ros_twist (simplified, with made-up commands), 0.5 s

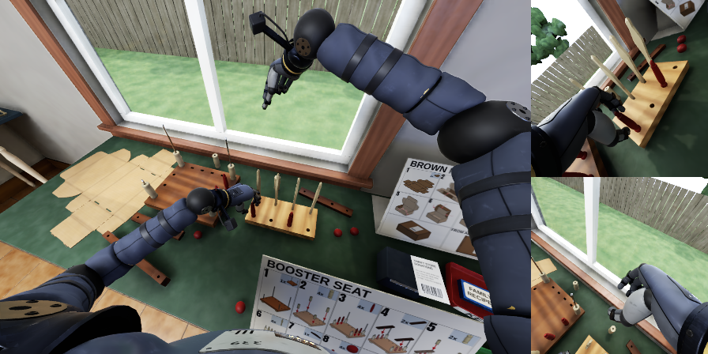R 645 72 431, -1 38 -92, 99 11 3, 25, tips 15 19 124, 15 74 125, 6 43 74, -10 40 66, -22 39 60. L 479 107 105, 17 -15 -97, -74 64 -23, 30, tips 15 -24 124, 24 -69 125, 7 -69 125, -10 -41 66, -21 -40 59. Base. Head 7 48. Camera 128 10 677, 66 8 -75, 12 -99 0

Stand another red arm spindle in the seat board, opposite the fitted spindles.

right_twist: {linear: {x: 0.000, y: 0.000, z: 0.000}, angular: {x: 0.00, y: 0.00, z: 0.00}}
right_gripper: {position: 0.025}
right_thumb: {thumb_x: 0.000, thumb_y: 0.000, thumb_z: 0.000}
right_index: {index_x: 0.000, index_y: 0.000, index_z: 0.000}
right_middle: {middle_x: 0.000, middle_y: 0.000, middle_z: 0.000}
right_ring: {ring_x: 0.000, ring_y: 0.000, ring_z: 0.000}
right_little: {little_x: 0.000, little_y: 0.000, little_z: 0.000}
left_twist: {linear: {x: 0.011, y: -0.010, z: -0.051}, angular: {x: 0.01, y: -0.01, z: 0.00}}
left_gripper: {position: 0.030}
left_thumb: {thumb_x: 0.000, thumb_y: 0.000, thumb_z: 0.000}
left_index: {index_x: 0.000, index_y: 0.000, index_z: 0.000}
left_middle: {middle_x: 0.000, middle_y: 0.000, middle_z: 0.000}
left_ring: {ring_x: 0.000, ring_y: 0.000, ring_z: 0.000}
left_little: {little_x: 0.000, little_y: 0.000, little_z: 0.000}
cmd_vel: {linear: {x: 0.000, y: 0.000}, angular: {z: 0.000}}
head: {pan: 0.00, tilt: 0.00}
